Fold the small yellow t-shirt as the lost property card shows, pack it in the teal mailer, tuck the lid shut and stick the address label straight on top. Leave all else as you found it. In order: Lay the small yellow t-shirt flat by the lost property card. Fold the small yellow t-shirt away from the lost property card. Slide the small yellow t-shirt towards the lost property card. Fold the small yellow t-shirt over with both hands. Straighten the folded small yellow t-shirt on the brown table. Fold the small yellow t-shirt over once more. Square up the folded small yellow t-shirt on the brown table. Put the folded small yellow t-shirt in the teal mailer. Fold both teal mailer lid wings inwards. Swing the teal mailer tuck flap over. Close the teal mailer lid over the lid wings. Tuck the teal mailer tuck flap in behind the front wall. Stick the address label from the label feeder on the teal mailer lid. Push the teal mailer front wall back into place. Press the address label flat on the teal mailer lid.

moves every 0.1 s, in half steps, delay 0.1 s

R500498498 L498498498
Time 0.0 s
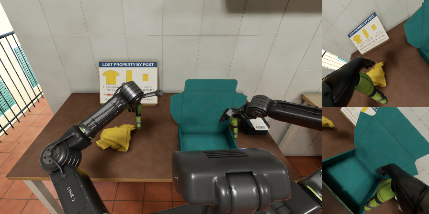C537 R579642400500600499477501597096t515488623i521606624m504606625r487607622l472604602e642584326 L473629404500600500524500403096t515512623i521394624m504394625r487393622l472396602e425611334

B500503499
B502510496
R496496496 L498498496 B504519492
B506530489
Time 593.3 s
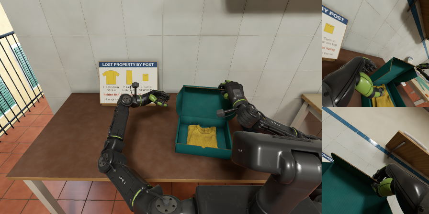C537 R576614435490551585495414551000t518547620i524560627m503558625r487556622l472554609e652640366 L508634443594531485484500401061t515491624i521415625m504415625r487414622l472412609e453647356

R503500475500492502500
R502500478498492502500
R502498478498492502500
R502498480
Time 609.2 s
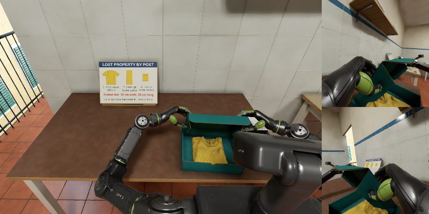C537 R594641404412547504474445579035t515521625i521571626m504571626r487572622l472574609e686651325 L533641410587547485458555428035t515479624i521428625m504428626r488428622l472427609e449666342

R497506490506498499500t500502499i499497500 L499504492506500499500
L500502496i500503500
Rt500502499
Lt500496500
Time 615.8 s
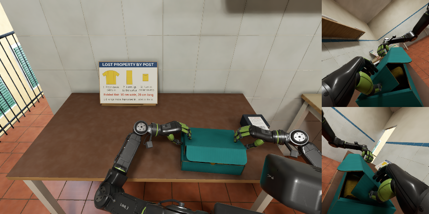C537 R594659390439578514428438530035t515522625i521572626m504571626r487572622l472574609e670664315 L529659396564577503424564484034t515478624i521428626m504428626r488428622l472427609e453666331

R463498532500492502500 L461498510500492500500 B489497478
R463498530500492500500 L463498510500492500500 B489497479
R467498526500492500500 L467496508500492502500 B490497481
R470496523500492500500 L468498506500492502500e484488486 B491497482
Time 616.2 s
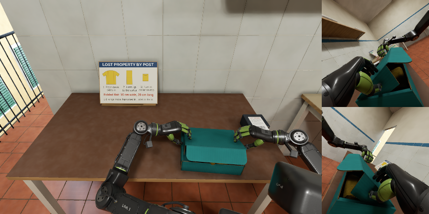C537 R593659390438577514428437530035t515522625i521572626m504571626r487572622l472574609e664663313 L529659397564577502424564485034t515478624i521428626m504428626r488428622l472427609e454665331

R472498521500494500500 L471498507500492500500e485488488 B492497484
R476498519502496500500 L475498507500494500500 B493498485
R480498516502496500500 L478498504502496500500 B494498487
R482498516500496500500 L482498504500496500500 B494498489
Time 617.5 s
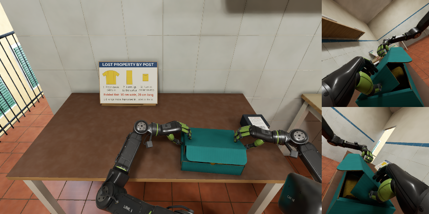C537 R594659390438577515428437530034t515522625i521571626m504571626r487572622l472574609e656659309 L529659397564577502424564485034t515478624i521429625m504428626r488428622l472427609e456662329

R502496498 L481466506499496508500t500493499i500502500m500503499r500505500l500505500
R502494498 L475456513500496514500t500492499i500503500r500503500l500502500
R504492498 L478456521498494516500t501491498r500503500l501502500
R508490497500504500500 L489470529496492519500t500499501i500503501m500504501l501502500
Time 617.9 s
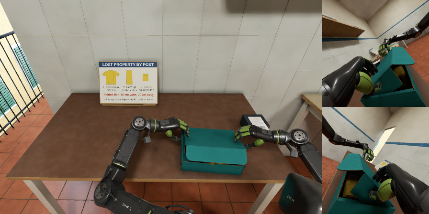C537 R594659390438577515428437530034t515522625i521571626m504571626r487572622l472574609e656658309 L525654399560580503421559483028t515473624i521430625m504431625r488432622l472430609e454657331

R510486497500508500500 L504486540496490519500t500500501i500503501r500504500l500504500
R514480496498510500500 L526496549496490519500t499500501i500504500m500504500
R518474496498512500500 L541498558494490519500t500497501i500506500m500506500r500505500l500505500
R520470496500512500500 L551498561492490521500t500496500i500506500
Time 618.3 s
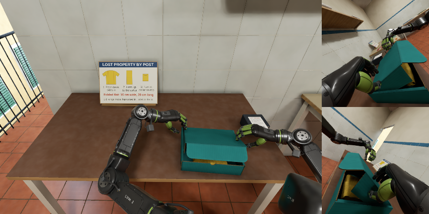C537 R595656390439578517430438534034t515522625i521571626m504571626r487572622l472574609e659658308 L525651407548588504415547476021t515471624i521434626m504435626r488436622l472434609e459652340

R517468494500512500500 L557498560494490521500t500494498i500504499m500502499r500505500l500505500
R513466492498514500500 L558500554496492519500t502480493i499511496m500506497l500503500
R507464489498516500500 L555502546496492517500t500496499i500503499m500502499r500503500l500503500
R500462484498522500500 L551504539498492514500t501489496i500507498m500504499
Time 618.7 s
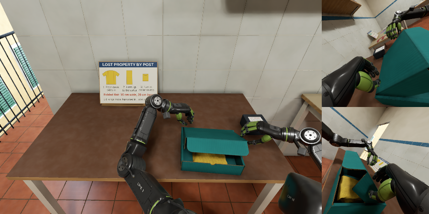C537 R599650390441578522433438541034t515522625i521571626m504571626r487572622l472574609e663656305 L536652421534594501411533468007t516462622i521441624m504440624r488441622l472439609e474649354

R494460479496530502500 L548508533499494512500t499506504i501499502m500502502r500502500l500502500
R487458473496532504500 L546512529501496512500i500500502
R480460468496532504500e539468473 L545514527501496510500t500505502i500498501m500499501r500503500l500503500
R476468466496532504500e534464478 L545516525501496510500t501487495i499508497m500504498r500506500l500506500
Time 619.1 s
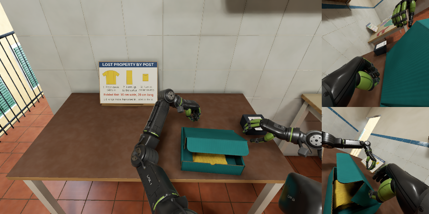C537 R598642387446578531444439555034t515522625i521571626m504571626r487572622l472574609e671653300 L546654429525597500410523463002t515460624i521444625m504444625r488443622l472441609e486645361

R474476463497532506500 L545520525501496510500t500496500i500505500m500505500
R465486460499532506500 L549524527503498510500t499499502i500502501m500504501
R455494457501532506500 L551528528505498509500t500501502i500503501m500503501
R445500458501532506500 L547532527505498509500t501492497i500506498m500503499
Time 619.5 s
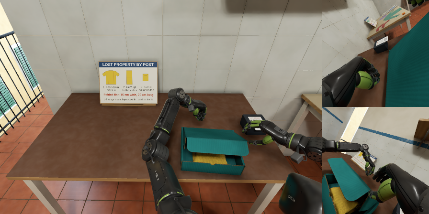C537 R593637381451577541458438567034t515522625i521571626m504571626r487572622l472574609e676648297 L554658434519598501409517461000t515457623i521446625m504447625r487449622l472446609e496643365

R439500461503532506500 L539532522507498509500t503475489i499515494m501507497
R442498468502532504500 L523528511505498508500t504471486i498518492m501508496
R445500476502534504500 L508520503503498506500t503481492i498513495m500505498
R448504482504534502500 L502516498t501492496i498507497m500503498
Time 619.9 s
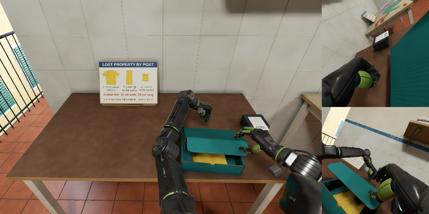C537 R581638372461575554480436574034t515522625i521571626m504571626r487572622l472574609e667655303 L563666440511599504409512461000t515454623i523448626m505450625r488449622l472447609e505642367

R452508483504532502500 L502514496500500502500t500502500i497502499m500501500
R458508485502530502500 L501512494498500502500i500503499
R466508488502526500500 L501506494
R475508491502520500500 L501502494500500502500
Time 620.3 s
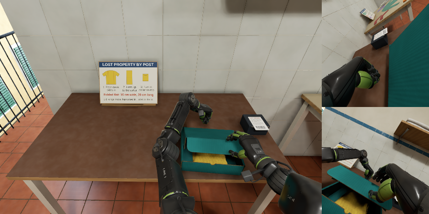C537 R570639369473572564499434575034t515522625i521571626m504571626r487572622l472574609e650658313 L563670440509600504409510460000t514456623i522448626m504450625r488449622l472447609e506644366

R483506494502514500500
R491504495500508500500 L502498496500500502500
hold
R502498498
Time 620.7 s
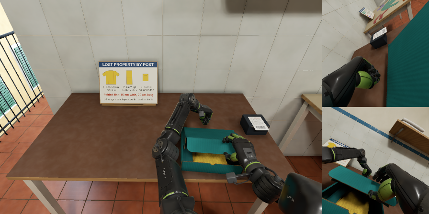C537 R567640368481572567507433574034t515522625i521571626m504571626r487572622l472574609e642659316 L563671440508600504409509460000t514457623i522448626m504450625r488449622l472447609e505644366

Li500502499
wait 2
L502496496
R504498498
L502496496
hold
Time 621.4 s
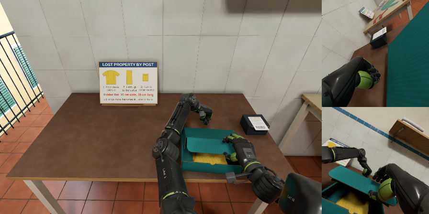C537 R567640368481572567508433574034t515522625i521571626m504571626r487572622l472574609e642659316 L563671440508600504409509461000t514456623i522448626m504450625r488449622l472447609e505644366

L502496498
hold
R502494500i500501500m500501500r500501500 L502500498
R501488506 L502504496
R501482512498500500500t500498500i500503500m500503500r500502500l500502500 L502508496
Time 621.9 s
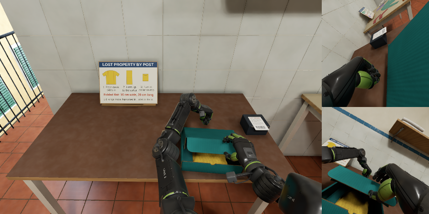C537 R567640369481572567508433574034t515522625i521571626m504571626r487572622l472574609e642659316 L563671440508600504409509460000t514456623i522448626m504450625r488449622l472447609e506644366

R502480518i500502500r500502500e499480508 L500510496
R502482520498500500500t500497500i500503500m500503500r500503500l500504500 L499512494500498500500
R502486518498500500500 L499514494
R502492514498500500500t500497500i500502500m500502500r500503500l500503500 L499512494
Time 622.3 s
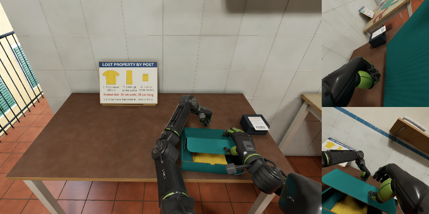C537 R567637373481573566508435575040t515520625i521574626m504575626r487575622l472577609e642655318 L563674439508600504409509460000t514456623i522448626m504450625r488449622l472447609e505646366

R503498512 L501508492e492504497
R503504508r500501500 L501506488500498500500t500499499e485506496
R502514504 L498506486500496500500e483510494
R500518502502500500500 L498506486
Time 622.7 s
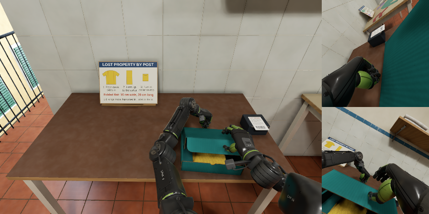C537 R567637376481574565508435576043t515518625i521576626m504576626r487577622l472579609e642655318 L563676438508600504409509459000t514457623i522448626m504450625r488449622l472447609e502648365

R502516500 L501502488t500498499
R502510500
hold
R502500498
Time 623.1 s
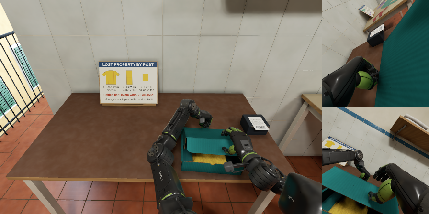C537 R567640377481573566508435575043t515518625i521576626m504576626r487577622l472579609e643657317 L563677436508600504410509458000t514457623i522448626m504450625r488449622l472447609e500649364

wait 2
R502504498502500500500
R502508496t500498500
R502512496
R500512496504500502500
